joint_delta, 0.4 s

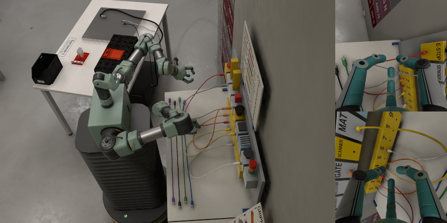R joints 103 -5 -115 123 106 -137 20, 467 4 985, 79 -23 -56, -53 19 -82, 29, tips 0 -22 147, 19 11 147, -19 11 147. L joints 91 68 -88 142 90 -123 -40, 464 371 1034, 63 34 -70, 62 33 71, 28, tips 0 22 147, 19 -11 147, -19 -11 147. Torso joints 364. Base. Camera 447 -1100 2553, -7 62 -78, 99 -2 -11

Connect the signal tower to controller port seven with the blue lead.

R560556415576603552670500t500499500i500500500m500500500 L526447397506599336791499t500500500i500500500m500500500 B500500500
